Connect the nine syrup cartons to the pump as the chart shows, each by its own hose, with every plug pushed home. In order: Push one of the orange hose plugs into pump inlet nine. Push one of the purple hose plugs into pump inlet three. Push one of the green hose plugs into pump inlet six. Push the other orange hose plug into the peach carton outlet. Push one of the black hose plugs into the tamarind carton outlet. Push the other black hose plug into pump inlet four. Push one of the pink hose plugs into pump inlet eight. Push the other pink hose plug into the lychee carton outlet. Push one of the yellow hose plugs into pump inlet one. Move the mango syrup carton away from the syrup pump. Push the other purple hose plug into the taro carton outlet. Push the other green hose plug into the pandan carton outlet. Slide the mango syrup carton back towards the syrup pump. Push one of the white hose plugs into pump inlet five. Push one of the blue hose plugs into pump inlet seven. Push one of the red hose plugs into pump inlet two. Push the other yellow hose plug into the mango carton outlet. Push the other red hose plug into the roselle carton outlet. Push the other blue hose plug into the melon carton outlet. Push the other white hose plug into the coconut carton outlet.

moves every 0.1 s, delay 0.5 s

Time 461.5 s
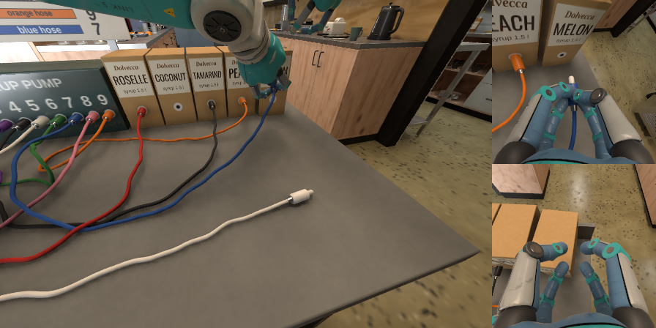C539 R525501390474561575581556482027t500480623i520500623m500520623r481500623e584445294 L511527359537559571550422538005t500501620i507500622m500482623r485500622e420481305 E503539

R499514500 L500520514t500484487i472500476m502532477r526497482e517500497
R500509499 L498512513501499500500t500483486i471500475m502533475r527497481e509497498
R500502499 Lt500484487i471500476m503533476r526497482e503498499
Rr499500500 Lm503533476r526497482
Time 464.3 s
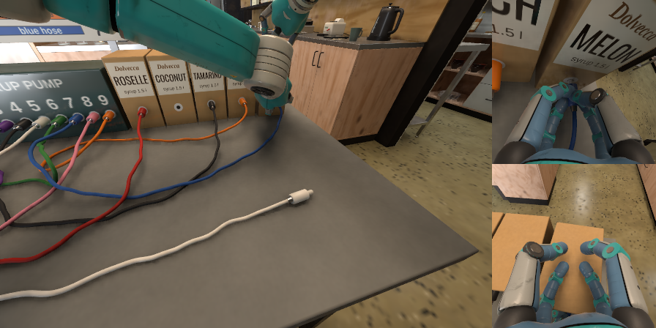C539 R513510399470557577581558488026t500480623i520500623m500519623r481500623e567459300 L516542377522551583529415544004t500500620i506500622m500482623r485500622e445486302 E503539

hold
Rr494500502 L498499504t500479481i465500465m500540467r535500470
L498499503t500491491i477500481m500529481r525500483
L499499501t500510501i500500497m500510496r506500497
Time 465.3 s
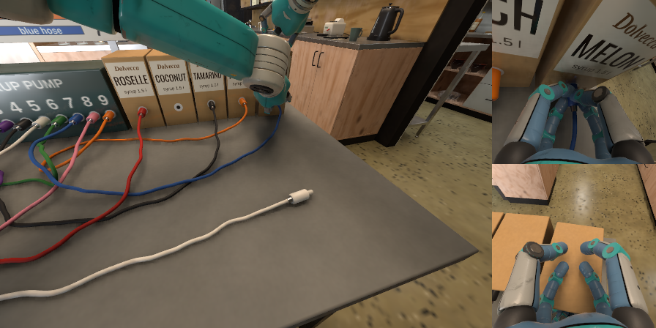C539 R513510399470557576581558488026t500480623i520500623m500519623r481500623e567459300 L515542379521551583529415544013t500508620i510500621m500481623r483500622e446485302 E503539

R500485499 L504491482r501500500
R500477499m500498499r501500499 L505485476
R500475499m500496499r505500499 L505481474
R500484499r505500499 L503486484
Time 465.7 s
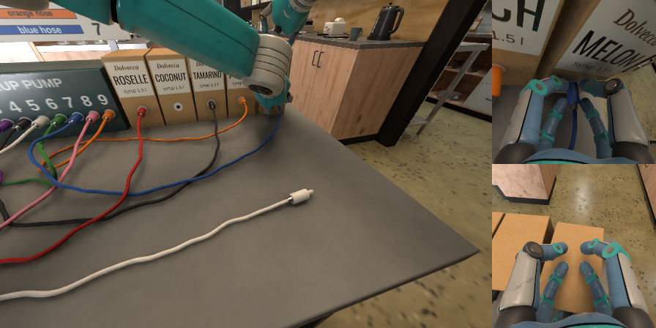C539 R513509399470558576581558488028t500480623i520500623m500521624r479500624e567459299 L516542377521551583529415544026t500519623i519500623m500480623r479500623e446484302 E503539

L501494494
hold
hold
L501492491499504502500t500504500i504500500m500496500r496500500
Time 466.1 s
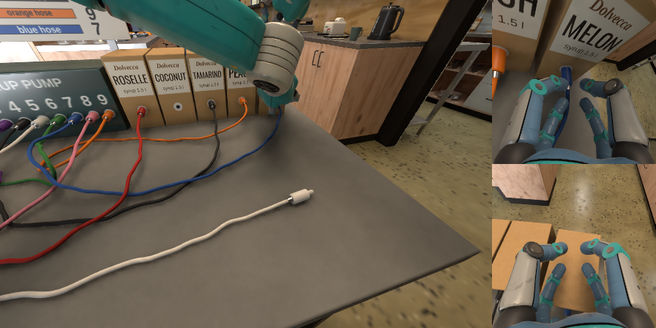C539 R513503399470558576581558488030t500480623i520500623m500523624r476500624e568456299 L518538369522551584529415544025t500519623i519500623m500480623r480500623e444481304 E503539

L501485481499509504500e490482505
L500480472498513505500m500497500r497500500e485474506
L501479467497515506500i502500500
L500481464497516507500
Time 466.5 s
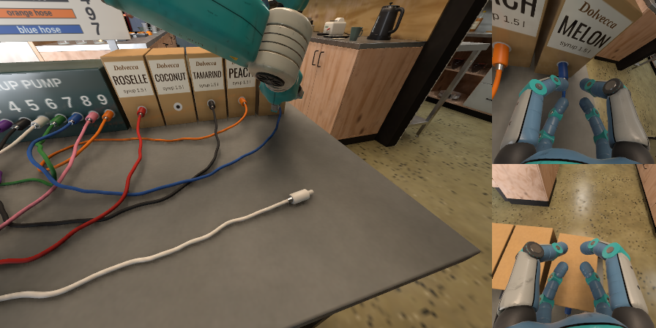C539 R513501399470558576581558488027t500480623i520500623m500520624r480500623e568454299 L518535367521551583529415544025t500519623i519500623m500480623r480500623e442479304 E503539

L499484462498517507500
L498489460498517507500e486477501
L497493459498517508500e489479499
L497495459499517508500e490483499
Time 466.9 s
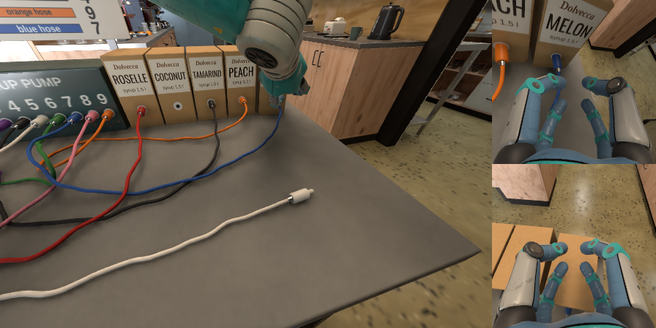C539 R513500399470558576581558488027t500480623i520500623m500520624r480500623e568454299 L518529357530554578541418541032t500523623i522500623m500477623r477500623e438471306 E503539

L495499459499516507500e493484498
L495498458500516507500
R500498498 L494499458500517508500
L494498458501517507500e496485498
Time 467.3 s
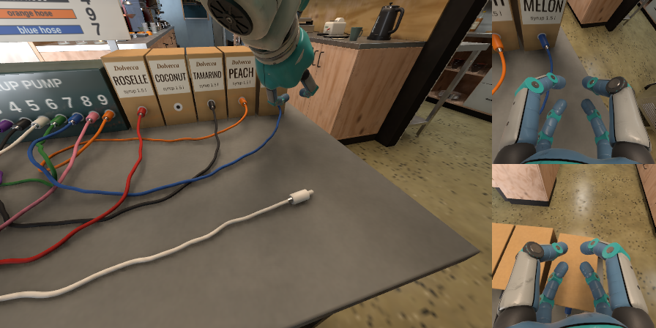C539 R513501399470557576581558488027t500480623i520500623m500520624r480500623e568454299 L518524338544561566561426529032t500523623i523500623m500477623r477500623e429459306 E503539

L493499458501517507500e500486497
L493500460502517507500e501487497
L492504464502516507500e501491498
L492509471503516507500e503496499
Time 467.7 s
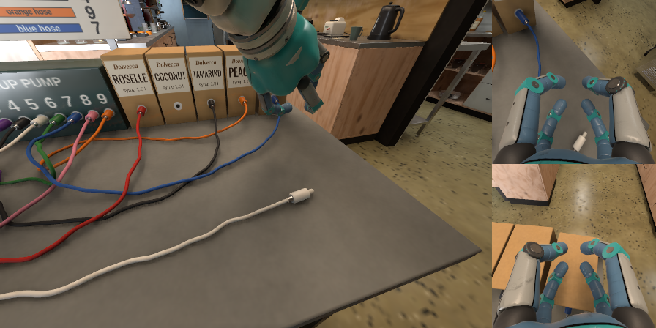C539 R513500399470558576581558488027t500480623i520500623m500520624r480500623e568454299 L516523322551566555572432514032t500523623i523500623m500477623r477500623e427453306 E503539

L491517477503517507500
L492525485503517507500
L492531493503516506500
L493530498503514505500e494524504
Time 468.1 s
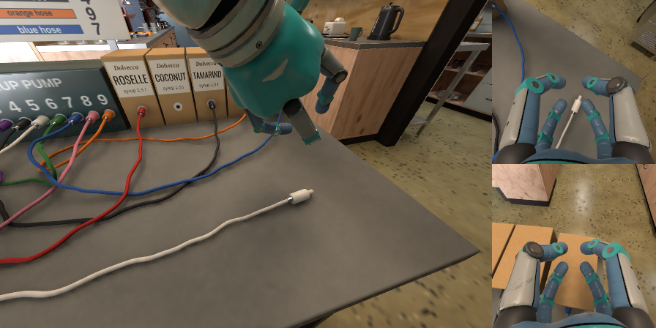C539 R513501398470558576581558488027t500480623i520500623m500520624r480500623e568454299 L513524303557571542581441490032t500523623i523500623m500477623r477500623e426447304 E503539

L494524500503510504500e490525504
L496513500502506502500e493515502
Le496504501
L500499499
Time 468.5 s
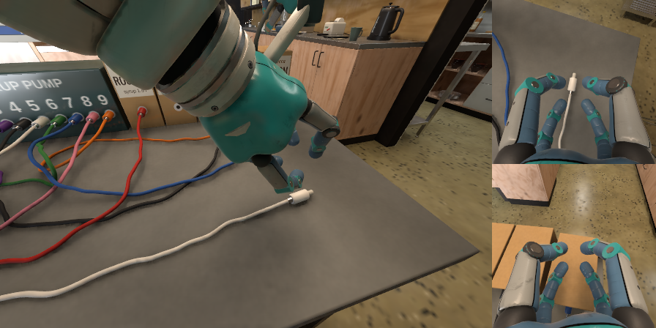C539 R513501398470558576581558488027t500480623i520500623m500520624r480500623e568454299 L509536296559575531581451467032t500523623i523500623m500477623r477500623e426451305 E503539

hold
hold
hold
L509503503e504509501
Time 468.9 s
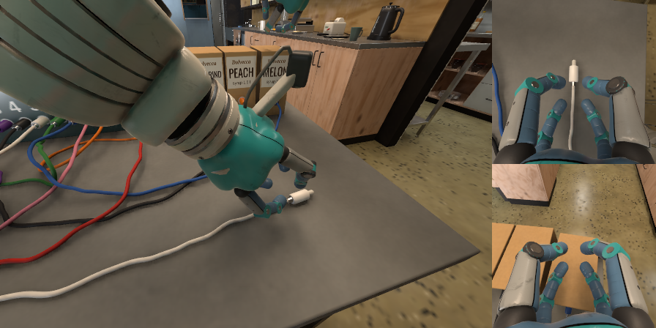C539 R513501398470558576581558488027t500480623i520500623m500520624r480500623e568454299 L507542296559576527578455457032t500523623i523500623m500477623r477500623e424457306 E503539

L517508507500501501500e509517501
L520511509500502501500
L518510508
L511510504
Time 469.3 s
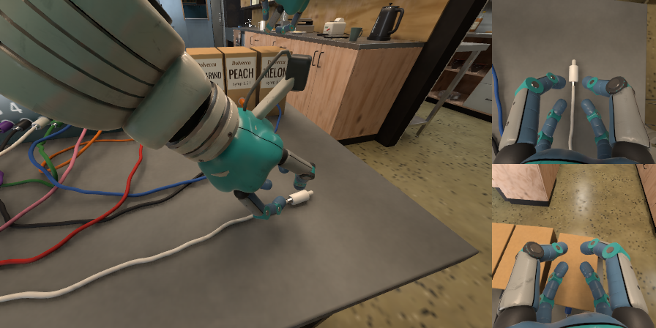C539 R513501398470558576581558488027t500480623i520500623m500520624r480500623e568454299 L507543296559576527578454457032t500523623i523500623m500477623r477500623e424458306 E503539

L505510501
L502510500
L500509500
L500505499
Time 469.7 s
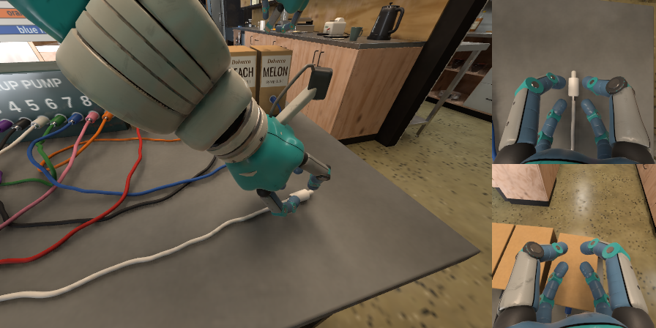C539 R513501398470558576581558488027t500480623i520500623m500520624r480500623e568454299 L514547299559577526578455456032t500523623i523500623m500477623r477500623e427462307 E503539

hold
hold
Lt500495500i496500500m500504500r503500500
Li495500500r504500500
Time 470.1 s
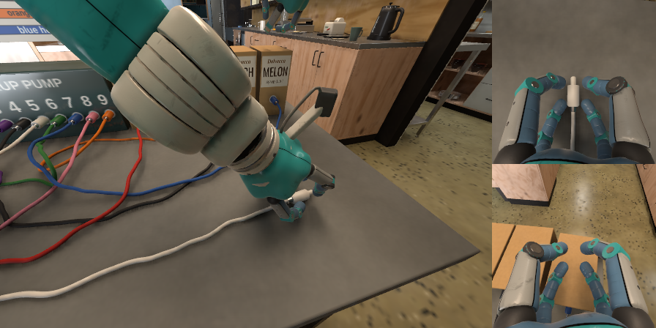C539 R513501398470558576581558488027t500480623i520500623m500520624r480500623e568454299 L517551300559577525578455456032t500523623i523500623m500477623r477500623e430467307 E503539

Lt500495500i495500500m500504500r504500500
Lt500495500i495500500m500499500r499500500
Lt500495500i495500500m500499500
Lt500495500i495500500r499500500
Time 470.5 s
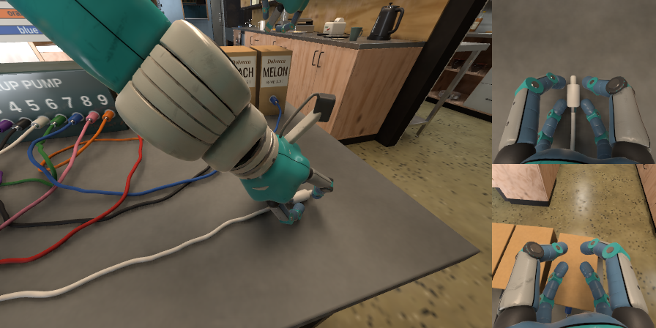C539 R513501398470558576581558488027t500480623i520500623m500520624r480500623e568454299 L517552300559577526578455456030t500522623i523500623m500478623r479500623e430469307 E503539

Lt500495500i495500500
Lt500495500i495500500
Lt500495500i494500500
Lt500494500i494500500
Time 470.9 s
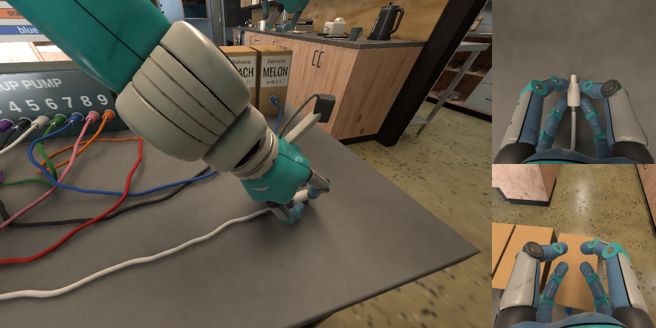C539 R513501398470558576581558488027t500480623i520500623m500520624r480500623e568454299 L517552300559577526578455456023t500516623i517500623m500480623r480500623e430469307 E503539

Lt500500499i494500499
Lt500493495i490500494m500510496r509500496
L499499500
L499496500t500494497m500508497r508500497
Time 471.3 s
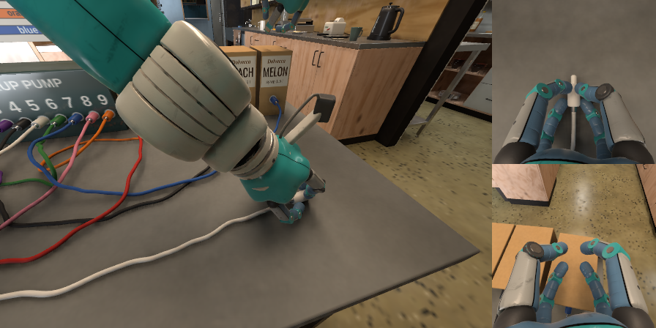C539 R513501398470558576581558488027t500480623i520500623m500520624r480500623e568454299 L517552300559577526578455456017t500510624i511500624m500479623r480500623e430469307 E503539

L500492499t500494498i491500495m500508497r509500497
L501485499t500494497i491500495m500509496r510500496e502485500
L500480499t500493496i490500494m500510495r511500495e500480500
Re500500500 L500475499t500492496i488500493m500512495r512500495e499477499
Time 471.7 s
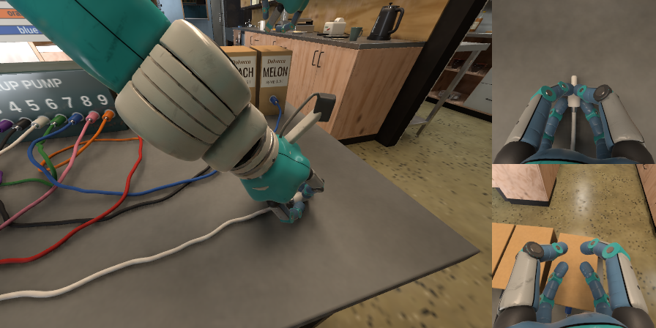C539 R513501398470558576581558488027t500480623i520500623m500520624r480500623e568454299 L517552300559577526578455456012t500507622i508500623m500481622r481500622e430469307 E503539

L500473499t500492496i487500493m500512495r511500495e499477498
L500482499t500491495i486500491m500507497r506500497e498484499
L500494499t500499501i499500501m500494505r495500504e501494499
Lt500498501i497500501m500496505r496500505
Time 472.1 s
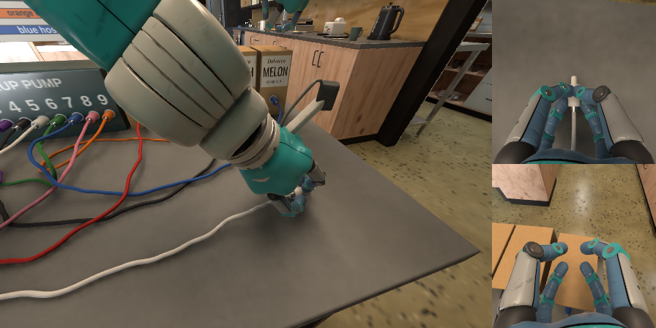C539 R513501398470558576581558488027t500480623i520500623m500520624r480500623e568454299 L517548300559577526578455456010t500506622i507500622m500482622r482500622e430465307 E503539

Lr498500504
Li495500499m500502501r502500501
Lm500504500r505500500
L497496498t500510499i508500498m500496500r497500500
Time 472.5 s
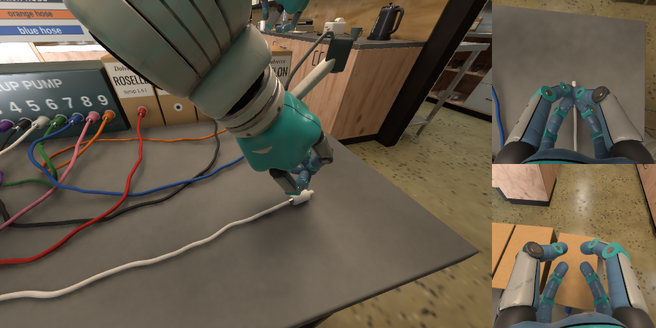C539 R513500399470557576581558488027t500480623i520500623m500520624r480500623e568454299 L517540300559577526578455456001t500505623i507500623m500491619r490500619e429456306 E503539

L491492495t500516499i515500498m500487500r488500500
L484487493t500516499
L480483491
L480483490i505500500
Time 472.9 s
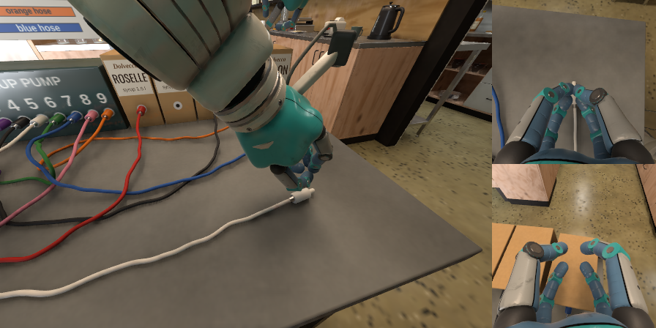C539 R513500398470558576581558488027t500480623i520500623m500520624r480500623e568453299 L517539300559577526578455456003t500506624i508500625m500489623r489500623e430455306 E503539

L483486491t500501500e485487497
L488490494
L495494497
hold
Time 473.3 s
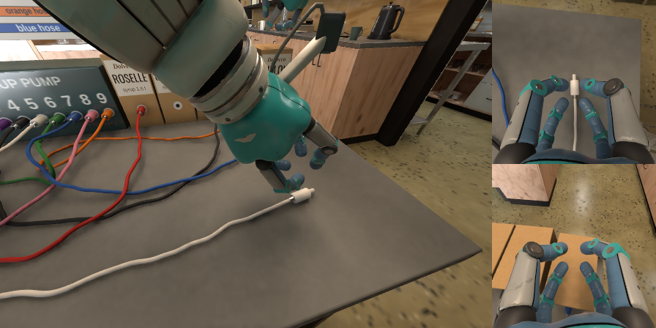C539 R513500398470558576581558488027t500480623i520500623m500520624r480500623e568454299 L510534297559577526578455456030t500522623i521500623m500478623r479500623e423452306 E503539

L500499499
hold
L501505499
L504515500500499500500
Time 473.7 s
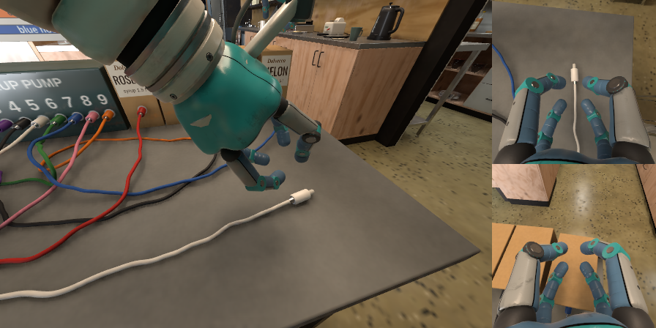C539 R513500398470558576581558488027t500480623i520500623m500520624r480500623e568454299 L505531295559577526578455456033t500523623i523500623m500477623r477500623e419448305 E503539

L507523500500498500500
L507525500500497500500e509528505
L505518500e508521503
L502508499e504510501
L501501499e501503501
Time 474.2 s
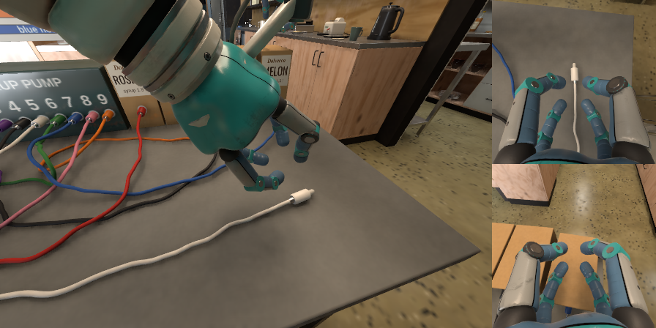C539 R513500398470558576581558488027t500480623i520500623m500520624r480500623e568454299 L505532295559577526578455456033t500523623i523500623m500477623r477500623e419449305 E503539

Le501501500
hold
hold
L508503503
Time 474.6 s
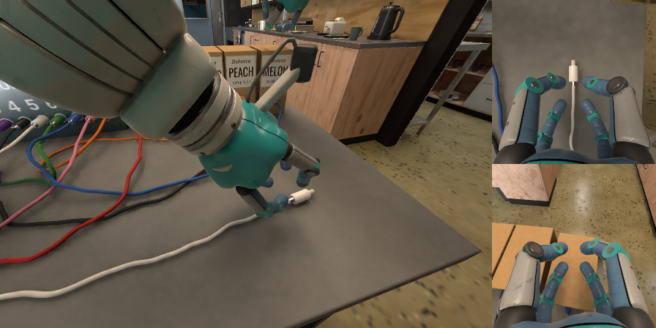C539 R513501398470558576581558488027t500480623i520500623m500520624r480500623e568454299 L508542295558577527579455459033t500523623i523500623m500477623r477500623e422460307 E503539

L516508507500499500500
L519511509e519511500
L517512508e516510500
L511511505e510509500
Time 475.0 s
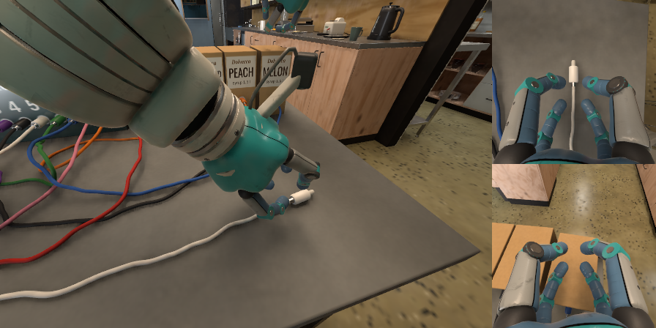C539 R513501398470558576581558488027t500480623i520500623m500520624r480500623e568454299 L508543295558577527579455459033t500523623i523500623m500477623r477500623e423461307 E503539

L505510502e505509500
L502510500
L501509499
L500505499
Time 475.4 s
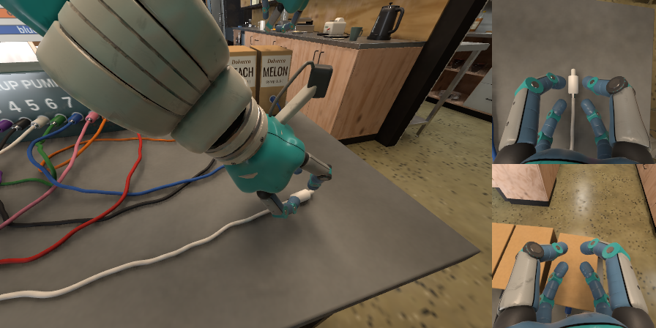C539 R513501398470558576581558488027t500480623i520500623m500520624r480500623e568454299 L514546298558577528580455459033t500523623i523500623m500477623r477500623e428463307 E503539

hold
Lm500499501r498500501
L499501499500500500500
Lm500498501r497500501
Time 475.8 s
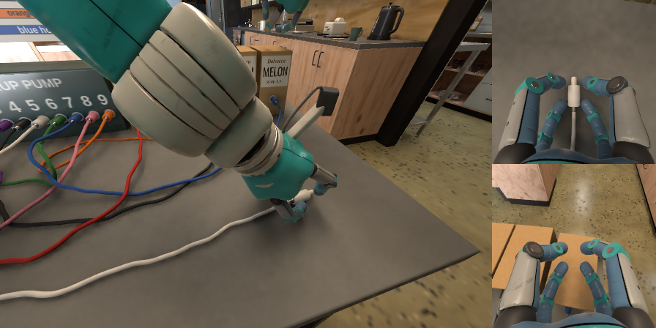C539 R513501398470558576581558488027t500480623i520500623m500520624r480500623e568454299 L517552300558577528580455459033t500523623i523500623m500477623r477500623e431469307 E503539

hold
Lt500496500i496500500m500502501r502500501
Lt500495500m500503501r503500501
Lt500495500i495500500m500504501r504500501
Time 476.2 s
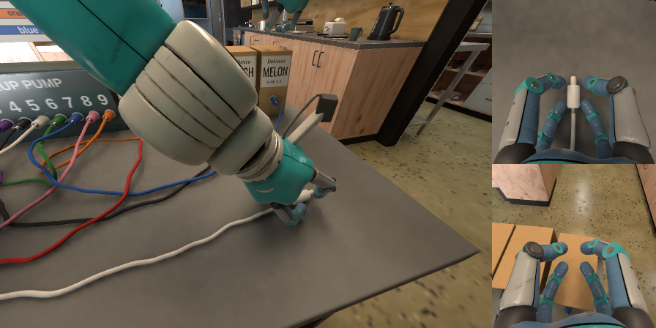C539 R513501398470558576581558488027t500480623i520500623m500520624r480500623e568454299 L517552300558577528579455459032t500523623i523500623m500478622r479500622e431469307 E503539

L500500500t500495500i495500500m500499500r499500500
Lt500495500i495500500
Lt500495500i495500500
Lt500495500i495500500
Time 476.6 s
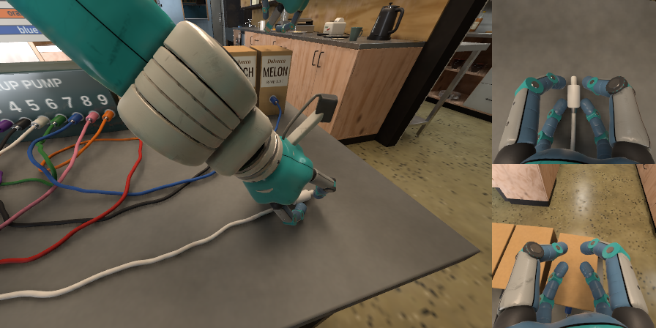C539 R513501398470558576581558488027t500480623i520500623m500520624r480500623e568454299 L517552300558577528579455459030t500522623i522500623m500479623r479500623e431469307 E503539

Lt500495500i495500500
Lt500495500i495500500
Lt500495500i495500500
Lt500500499i494500500
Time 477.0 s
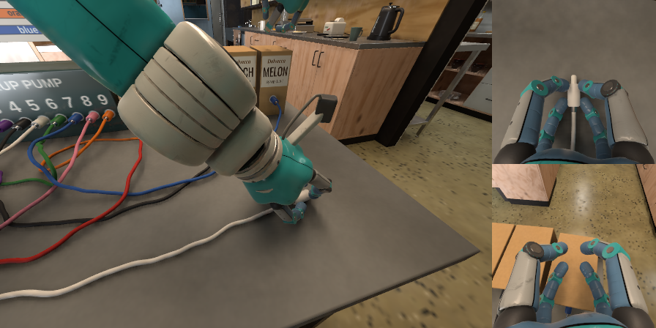C539 R513501398470558576581558488027t500480623i520500623m500520624r480500623e568454299 L517552300558577528579455459022t500516623i517500623m500480623r481500623e431469307 E503539

L499497499t500493495i490500494m500509496r509500496
L499492499t500493496i491500494
L500485500i493500495m500509497
L500480500t500495498i493500496r509500497
